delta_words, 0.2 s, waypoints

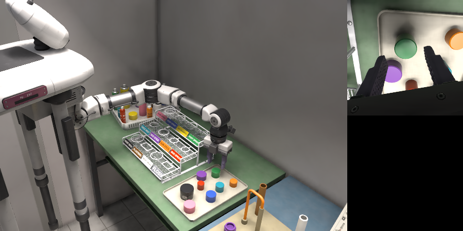R 190 887 1110, 1 100 -1, 81 -2 -58, 55. Base. Camera 958, 0 51 86, 100 -1 0

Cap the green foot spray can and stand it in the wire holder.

R down 34 near 1 close 6 B500500500
